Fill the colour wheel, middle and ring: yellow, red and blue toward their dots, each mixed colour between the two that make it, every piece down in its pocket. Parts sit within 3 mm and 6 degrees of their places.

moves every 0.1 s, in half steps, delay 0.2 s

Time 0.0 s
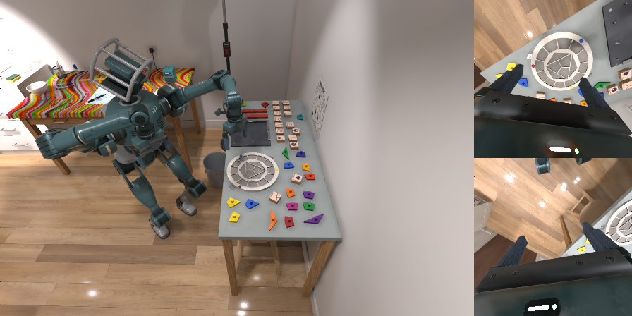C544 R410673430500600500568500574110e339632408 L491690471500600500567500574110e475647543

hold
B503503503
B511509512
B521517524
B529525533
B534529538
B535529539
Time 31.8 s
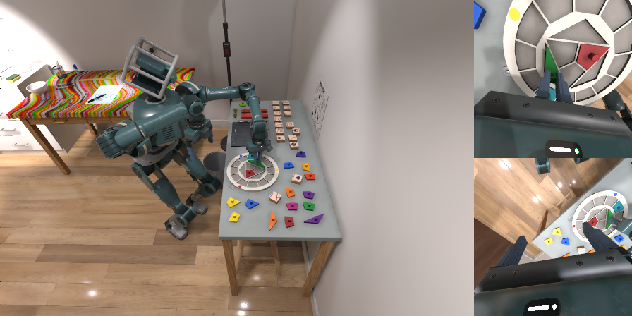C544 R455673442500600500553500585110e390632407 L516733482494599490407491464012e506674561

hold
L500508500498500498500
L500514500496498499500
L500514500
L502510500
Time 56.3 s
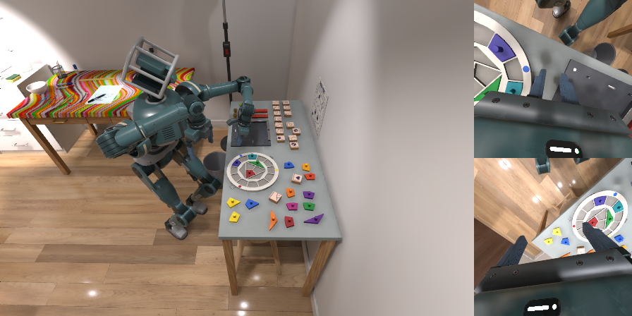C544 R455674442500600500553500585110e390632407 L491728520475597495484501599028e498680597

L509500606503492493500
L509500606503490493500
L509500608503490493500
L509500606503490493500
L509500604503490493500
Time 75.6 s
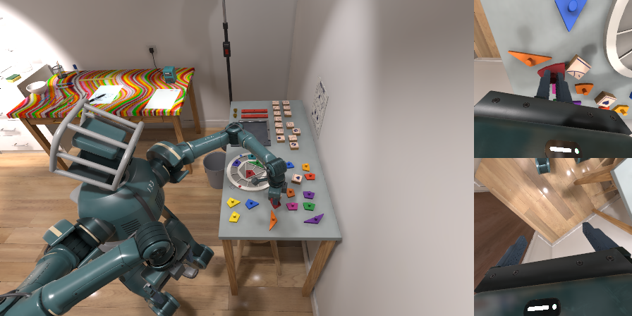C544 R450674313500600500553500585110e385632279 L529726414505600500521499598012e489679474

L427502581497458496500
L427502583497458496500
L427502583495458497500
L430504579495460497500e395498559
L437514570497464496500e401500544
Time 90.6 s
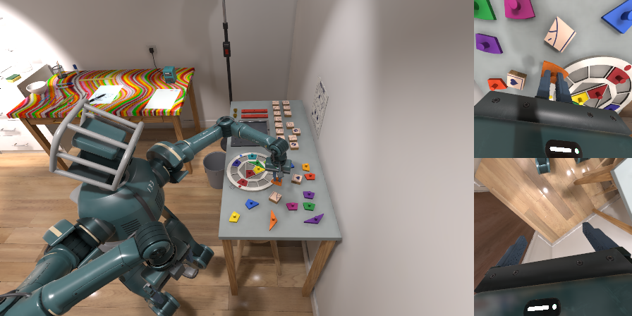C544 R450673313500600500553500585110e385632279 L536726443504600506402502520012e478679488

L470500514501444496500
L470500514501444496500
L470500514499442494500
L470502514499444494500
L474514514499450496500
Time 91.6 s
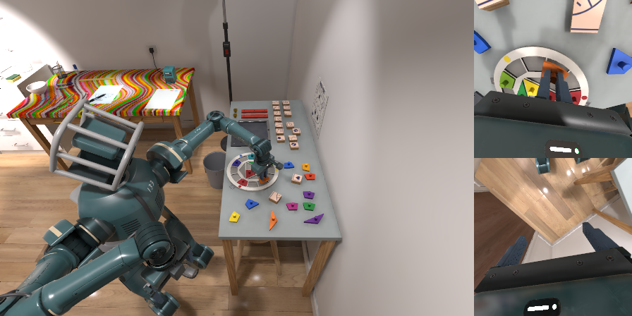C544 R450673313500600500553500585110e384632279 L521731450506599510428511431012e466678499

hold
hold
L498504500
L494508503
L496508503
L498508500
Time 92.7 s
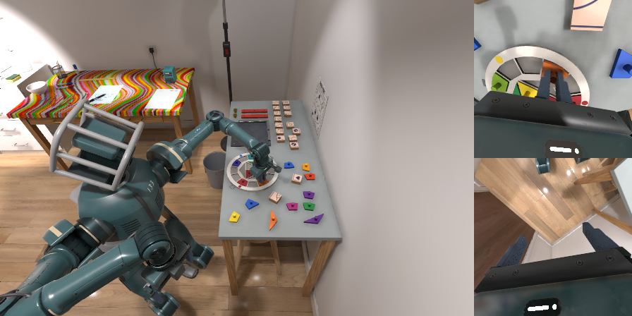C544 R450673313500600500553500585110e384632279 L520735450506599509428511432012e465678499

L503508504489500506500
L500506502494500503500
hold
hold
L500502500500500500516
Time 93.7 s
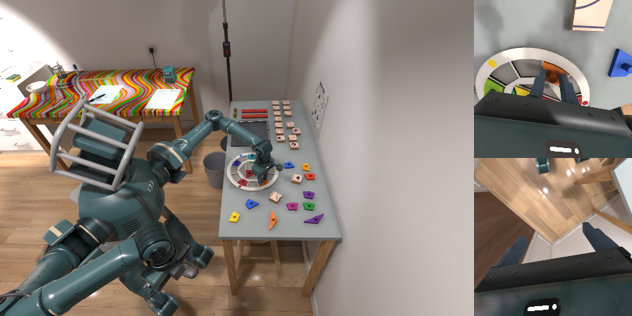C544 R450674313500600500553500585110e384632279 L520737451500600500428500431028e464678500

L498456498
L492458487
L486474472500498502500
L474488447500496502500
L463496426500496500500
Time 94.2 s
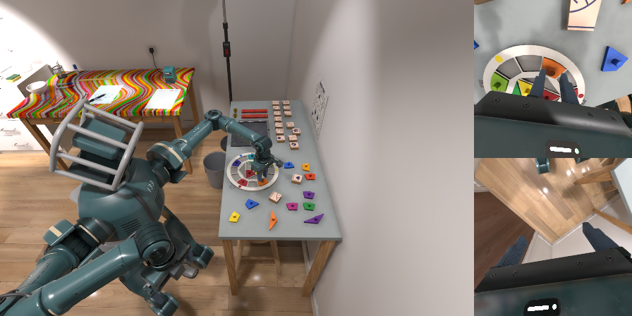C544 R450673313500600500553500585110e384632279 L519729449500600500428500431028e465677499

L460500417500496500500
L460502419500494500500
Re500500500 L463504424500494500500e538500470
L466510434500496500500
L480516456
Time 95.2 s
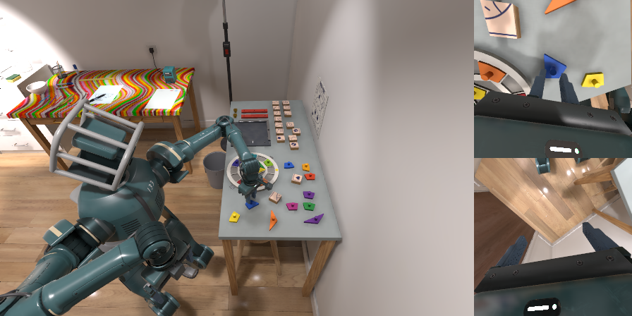C544 R450673313500600500553500585110e385632279 L505733420500600500432500427028e477679489

L500528500500500500494
L500530500
L500524500
L500514500
hold
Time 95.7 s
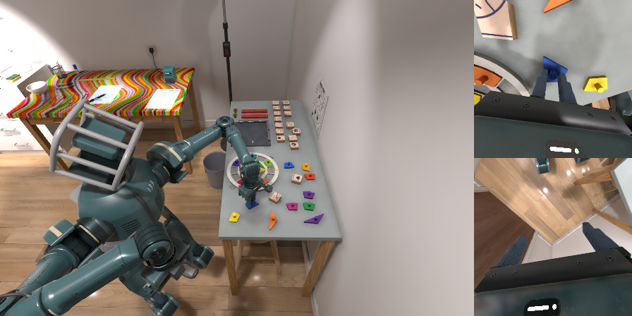C544 R450673313500600500553500585110e384632279 L505737420500600500432500427022e477680489

hold
L500498500500500500478
hold
hold
hold
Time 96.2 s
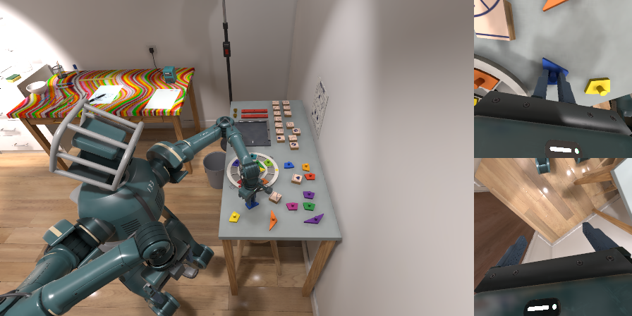C544 R450673313500600500553500585110e384632279 L505739420500600500432500427014e477680489

hold
hold
L500482500
L500462502500496500500
L500446514498486500500
L500442526498474500500
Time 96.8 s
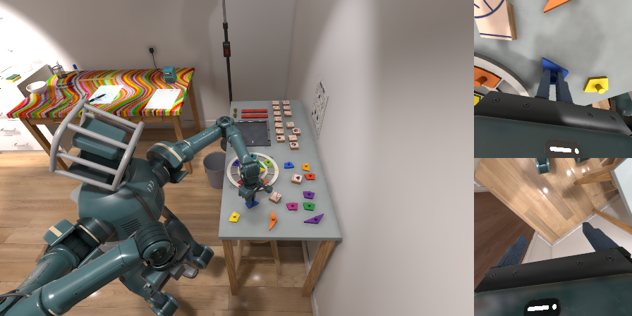C544 R450673313500600500553500585110e384632279 L505735420500600500433500426013e477680489

L500460540498460500500
L499484551498448500500
L500496557498444500500
L502500556498444500500
L502500556498444500500
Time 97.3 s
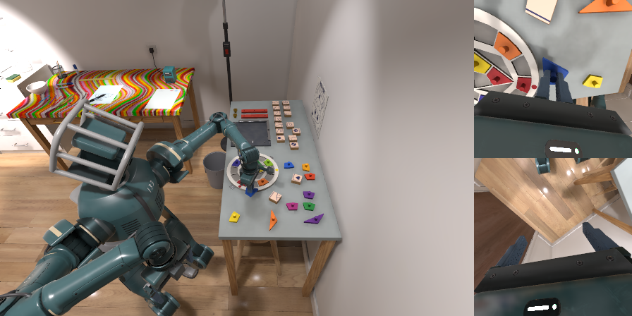C544 R450673313500600500553500585110e385632279 L505726432501600498468498405013e467678497

L500500557498444500500
L500502557496442503500
L500502555496444503500e455502525
L502500556498444500500e454504521
L502500556498444500500e458500516
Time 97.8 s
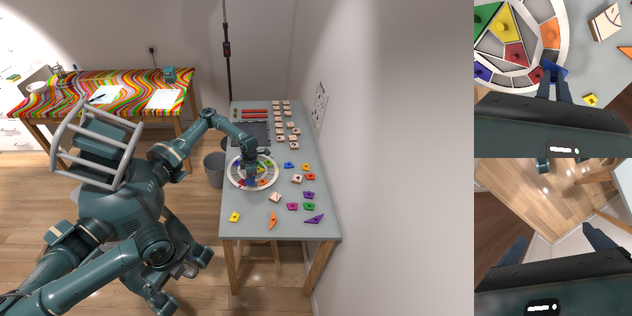C544 R450674313500600500553500585110e384632279 L505726448502600496522495403013e454677505

L500500557496444503500e460498514
L500500555496444503500e461498512
L502500554496444503500e463502511
L502500556496444503500
L500500557496444503500
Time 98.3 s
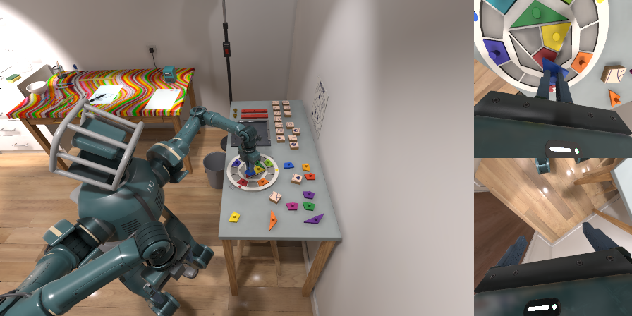C544 R450674313500600500553500585110e384632279 L505726463503600494570493429013e443677509

L500502555496444503500
L501512548496450503500
L500526540498462502500
L499532522498478502500
L501528506500492500500
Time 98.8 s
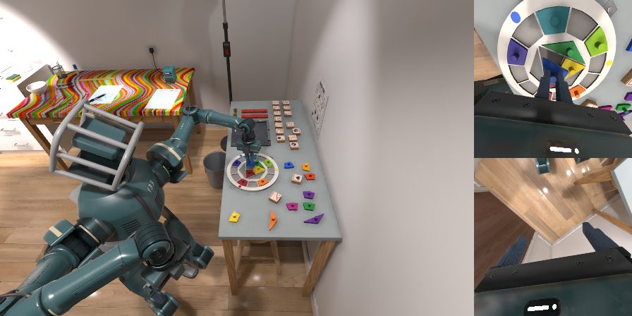C544 R450673313500600500553500585110e384632279 L505729477504600492595494470013e434676511

L502518500
L500506500
hold
hold
L498502500
L496506499e498506500
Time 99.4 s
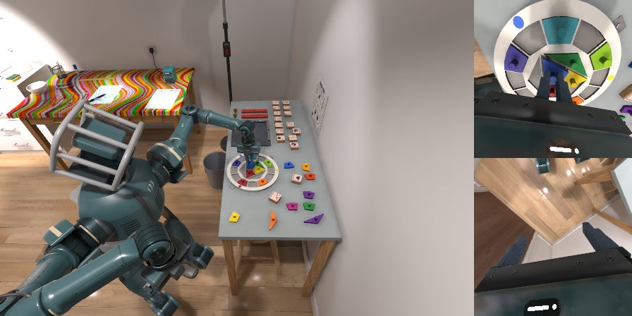C544 R450673313500600500553500585110e384632279 L506733478504600492596494474013e434676511

L496508499e498506500
L498508500498500500500e498504500
L499506504
L499504506500500500500
L498504502507500503500
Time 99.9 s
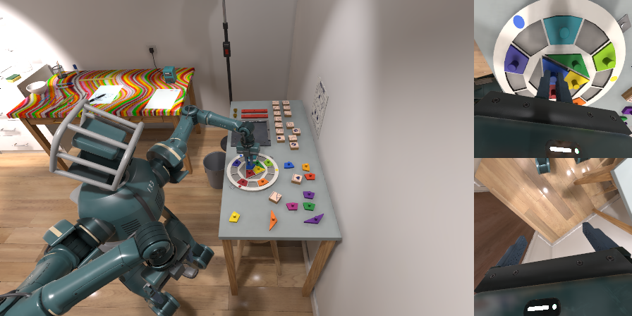C544 R450674313500600500553500585110e384632279 L505735478504600491596494474013e433676511

L500506500511500507500
L502508498511500507500
L502510498509500505500
L500506498
L500502500502500500500
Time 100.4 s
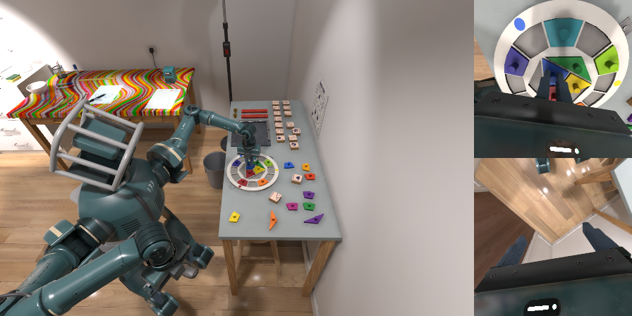C544 R450673313500600500553500585110e384632279 L505737478500600499596500473013e437676510

hold
hold
L500502500500500500516
hold
hold
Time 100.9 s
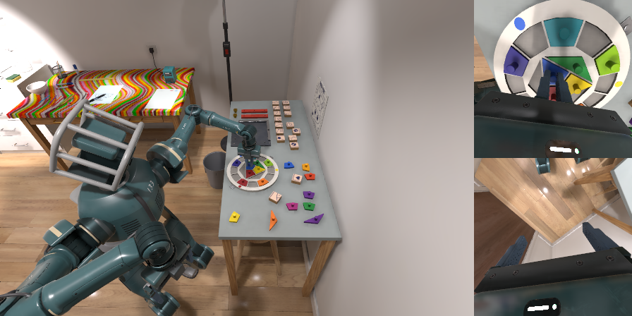C544 R450674313500600500553500585110e384632279 L505737478500600500596500473014e438675510

hold
hold
hold
L500488500
L500464500
L508456499500504500500
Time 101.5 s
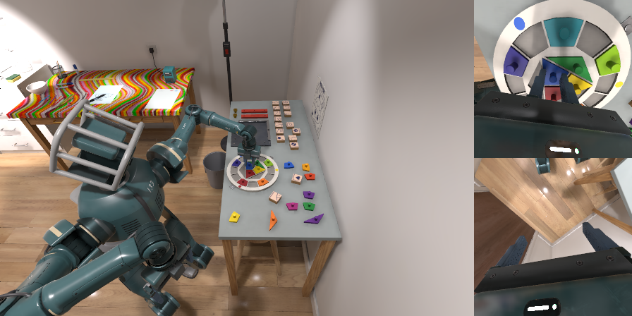C544 R450673313500600500553500585110e384632279 L505737478500600500596500473029e438675510

L524466499502508500500
L552480499506514499500
L583492498512524496500
L598500496513530494500
L604502495513532492500
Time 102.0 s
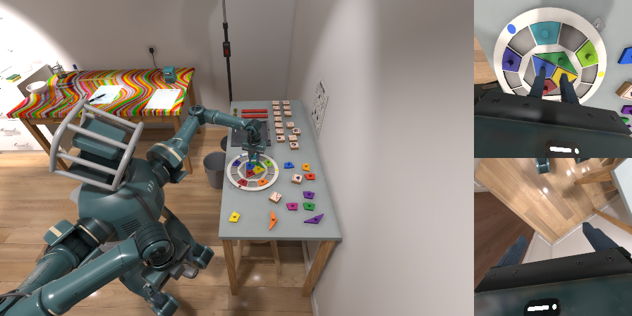C544 R450673313500600500553500585110e384632279 L516728478502600505593500462029e448676507

L607500497513532492500
L607500497513532492500
L607500497511532490500
L609500497510532488500
L607500497512532486500e562506451
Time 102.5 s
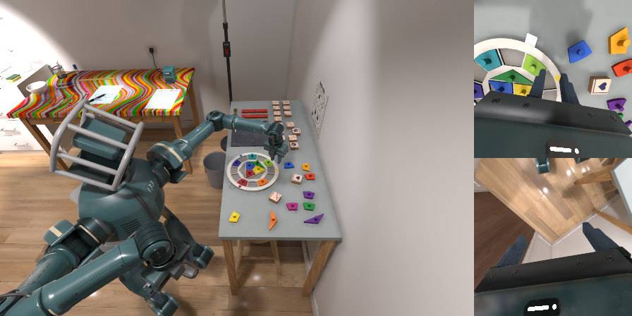C544 R450673313500600500553500585110e384632279 L542728477509599513579501438029e466678498

L609500497512532486500e559500445
L605500497508532487500
L599502498508530487500
L575508499507522489500
L544516500505514493500
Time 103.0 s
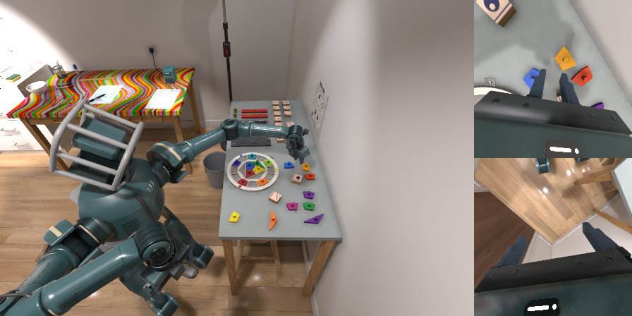C544 R450674313500600500553500585110e384632279 L574729476525595517555500416029e486680479

L520516501
L508508501
L502502502500500498500
hold
hold
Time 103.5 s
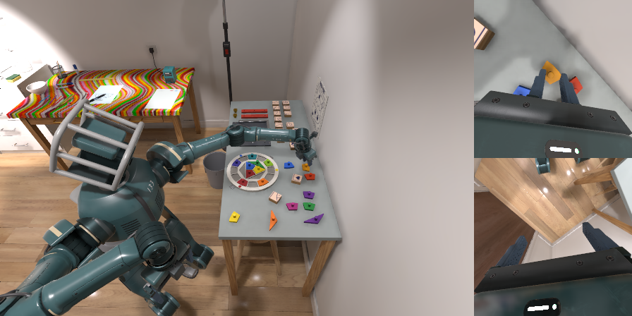C544 R450673313500600500553500585110e384632279 L580732476529594517549500413029e489681474

L498514502
L497528505500500500494
L497530505
L500526500
L500514500
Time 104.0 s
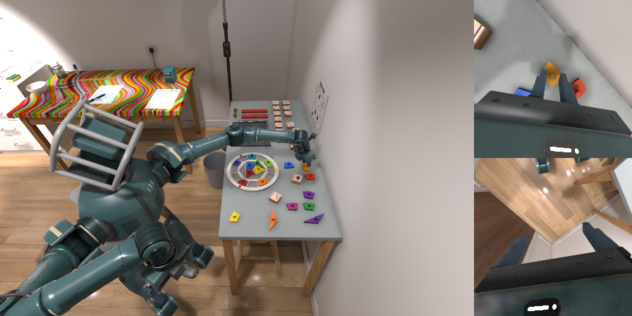C544 R450673313500600500553500585110e384632279 L579736477529594517549500413023e489683475

L500504500
hold
L500500500500500500478
hold
hold
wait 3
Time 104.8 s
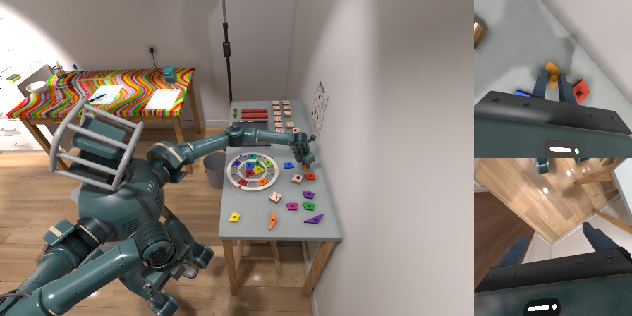C544 R450673313500600500553500585110e384632279 L579738477529594517549500413022e489683474

hold
hold
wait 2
L500482500
L498464498
L485450494500504500500
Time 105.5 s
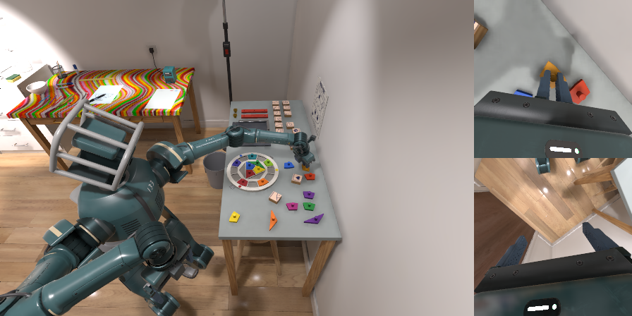C544 R450674313500600500553500585110e384632279 L579738477529594517549500413012e489683474

L470446490500508502500
L447458483499514504500
L426478474497520505500
L413494470495524507500
L409500469495526507500
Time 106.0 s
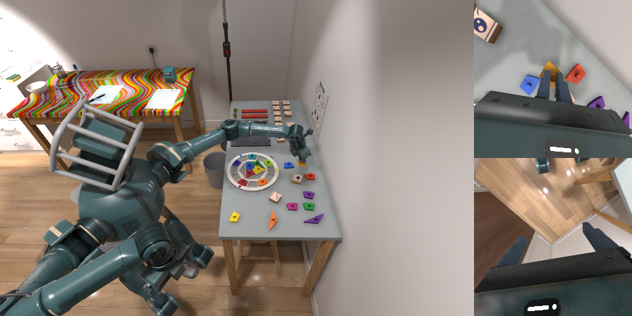C544 R450674313500600500553500585110e385632279 L568725473530595513540500408012e480679486

L408502467495524507500
L408502467495524507500
L408502467495526507500
L411504468495524507500
L425518472495520507500
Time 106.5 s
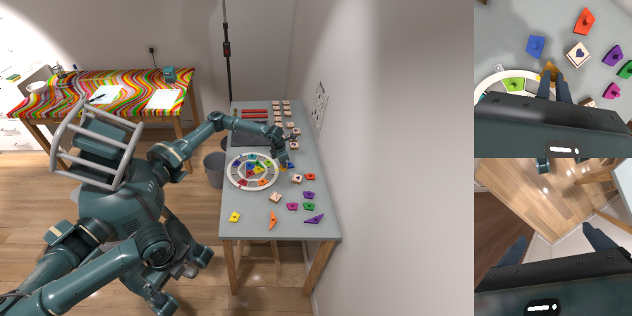C544 R450674313500600500553500585110e385632279 L543725464527596503517498401012e464677500

L443530480495516505500
L468532488
L489528495
L500518500
hold
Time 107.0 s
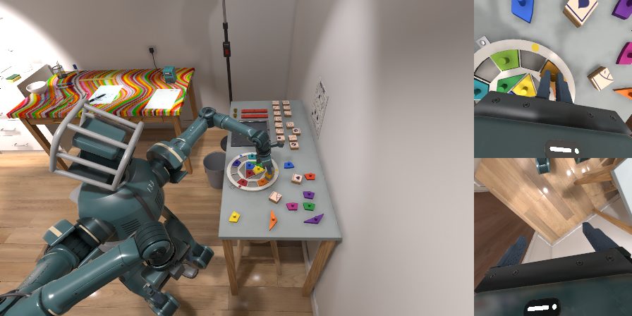C544 R450673313500600500553500585110e385632279 L530731459524597497506495400012e456676504

hold
hold
L500504500
L498508500
L498508500
L500508500
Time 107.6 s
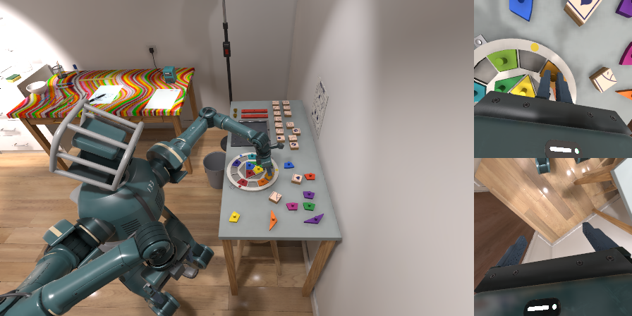C544 R450673313500600500553500585110e384632279 L530733459524597497506495400012e456676504

L502506502
L504504501
L502504500503502493500
L500506500506502487500e491502505
L496508501508500485500
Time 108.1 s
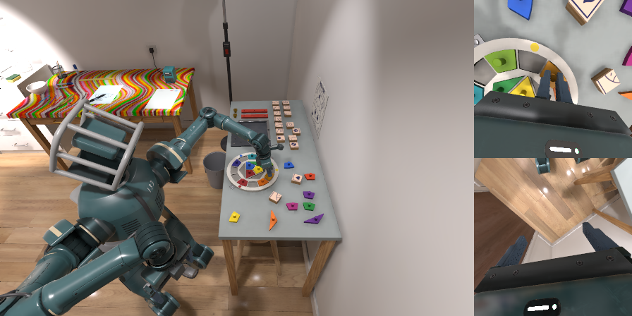C544 R450673313500600500553500585110e384632279 L530735459524597497506495400012e456676504

L498508498506498487500
L498506498
hold
hold
L500502500500500500516
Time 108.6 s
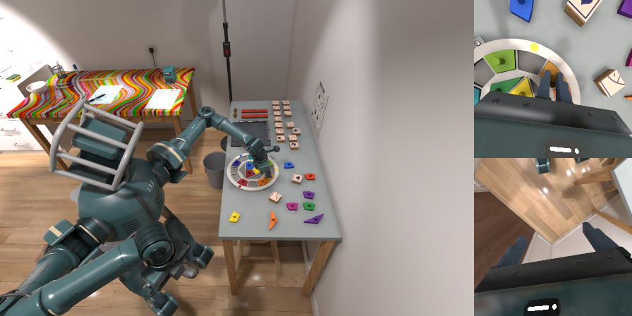C544 R450673313500600500553500585110e385632279 L530736459534594502505500400012e454676505

hold
hold
hold
L500496500
L500476500
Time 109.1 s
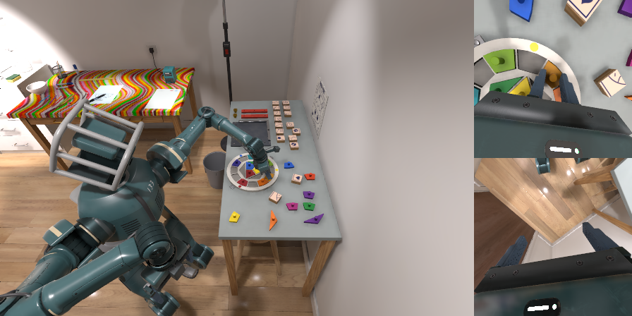C544 R450674313500600500553500585110e384632279 L530736459534594502505500400028e454676505

L502456500
L515462490500500502500
L535476477501500504500
L561490461499500506500
L581496448499498508500
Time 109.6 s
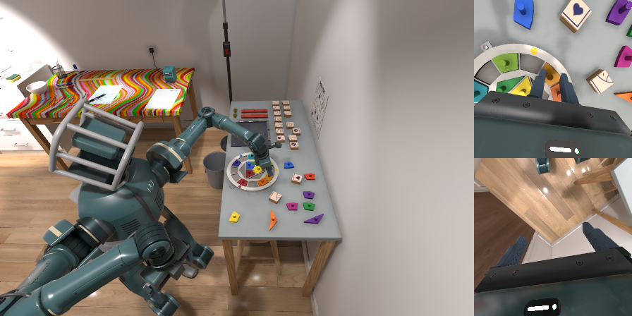C544 R450673313500600500553500585110e384632279 L534729457532595502506500400028e458676503

L590500441499498510500
L590500441499498510500
L589500441499496508500e586506411
L589500441501496508500e577498402
L583502446501498508500
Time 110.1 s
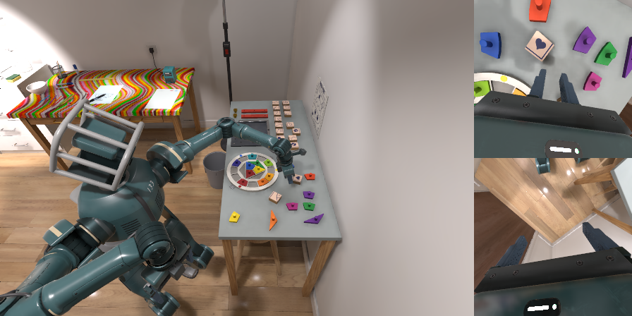C544 R450673313500600500553500585110e384632279 L557728441523597501508499400028e483680482

L576506453499498506500
L552514468
L524520486500500500500
L510516497
hold
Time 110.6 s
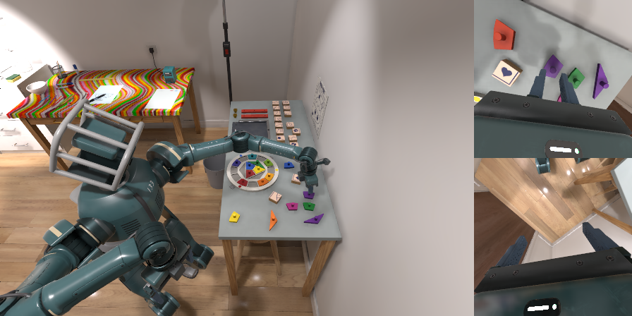C544 R450673313500600500553500585110e384632279 L573731431517599501509500400028e496681460

hold
hold
L501514504
L501530506500500500494
L501532504
L500524502
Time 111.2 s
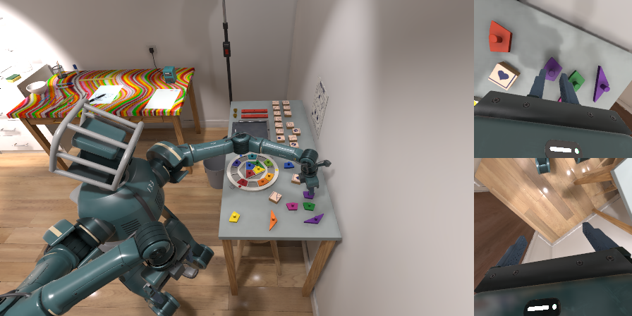C544 R450673313500600500553500585110e384632279 L574734431518598501509500400028e496682460

L500514500
hold
hold
L498500500500500500478
hold
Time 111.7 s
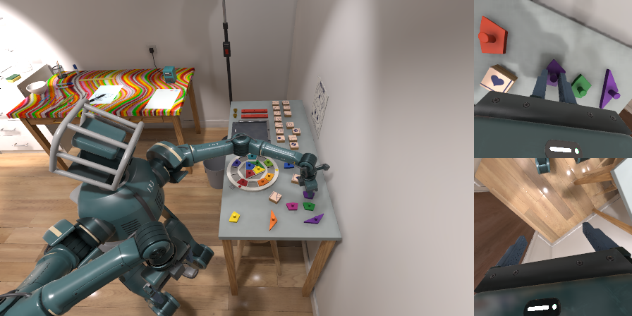C544 R450673313500600500553500585110e384632279 L574739431518598501509500400022e496684460

L500500500
hold
hold
hold
L500480500
L498460502500498500500
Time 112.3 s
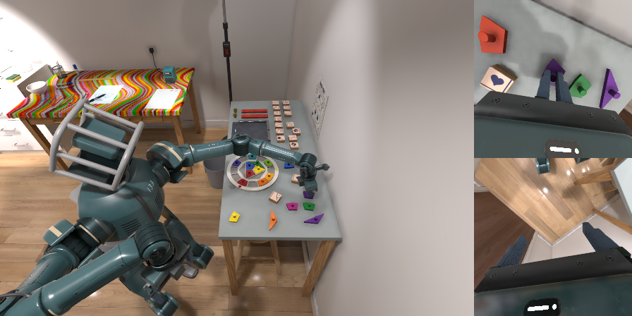C544 R450673313500600500553500585110e384632279 L574739431517598501509500400012e496684460

L481446509500488500500
L460444518500478500500
L434460532498464500500
L413480543496450501500
L404496546496446501500
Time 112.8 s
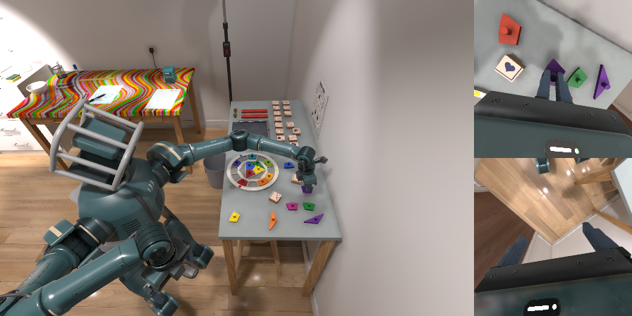C544 R450674313500600500553500585110e385632279 L570728433518598503518500402012e493680466

L400502547496444501500
L400502547494444503500
L400502547494444503500
L401502544494442503500
L399502545494442503500
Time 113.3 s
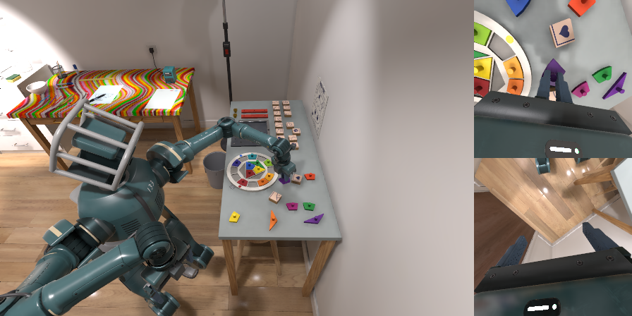C544 R450673313500600500553500585110e385632279 L541725447516598508567495426012e474679492

L398502547494444503500
L400502547495444505500e420496546
L402502546495442505500e415500540
L402502546495444505500
L400502547493444505500
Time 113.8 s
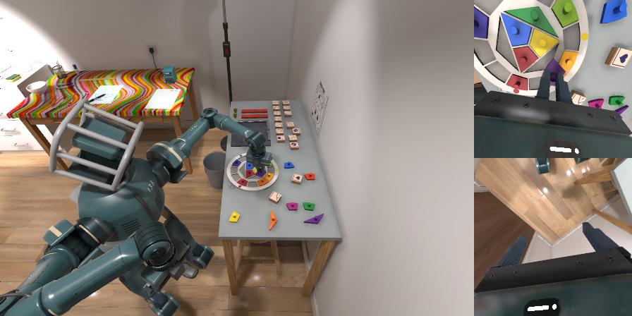C544 R450674313500600500553500585110e384632279 L513725459510599510596493473012e451677506

L403504544492446503500
L415514539494452503500e405500512
L432524530495462505500e422504505
L462530518496478503500
L487530506
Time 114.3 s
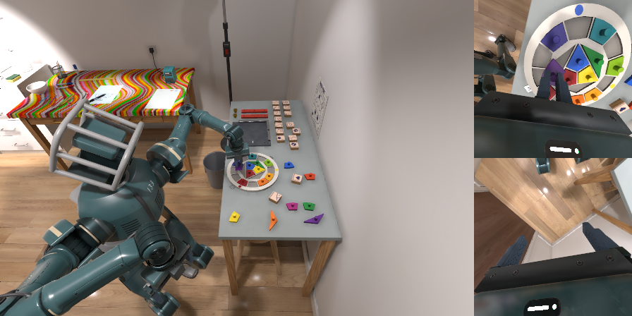C544 R450673313500600500553500585110e385632279 L489727470504600508598495518012e428675511

L500518500
L502506500
hold
hold
L500504500
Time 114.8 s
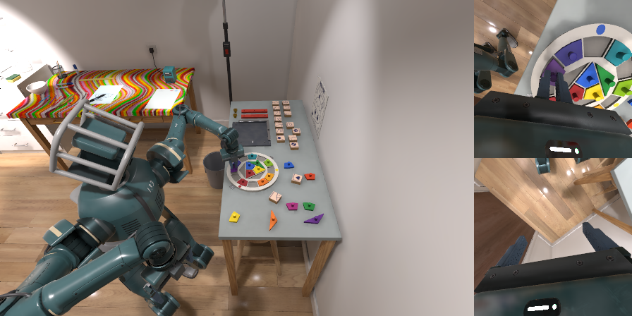C544 R450673313500600500553500585110e384632279 L485732472502600506596496528012e422675511

L498508500
L498508500
L500508502
L499506504
L497504505502500502500
L498504500507500505500
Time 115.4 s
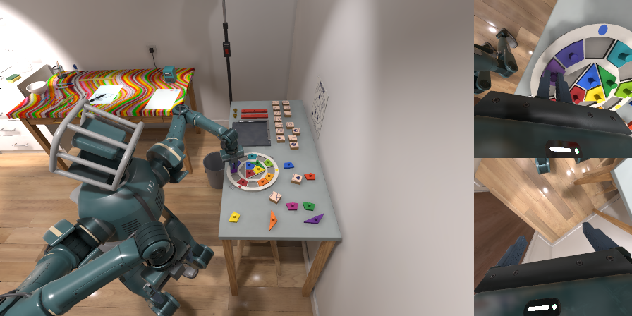C544 R450673313500600500553500585110e384632279 L484734473502600506596496528012e422675511

L502506498513500508500
L502510498513500508500
L502510498511500507500
hold
hold
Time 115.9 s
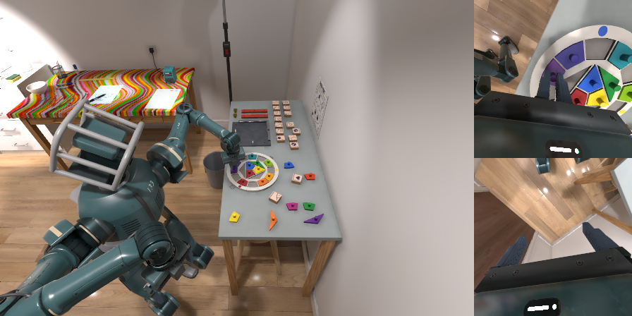C544 R450674313500600500553500585110e384632279 L484736473497599515596499527012e430674511

L500502500500500500500
hold
L500502500500500500516
hold
hold
hold
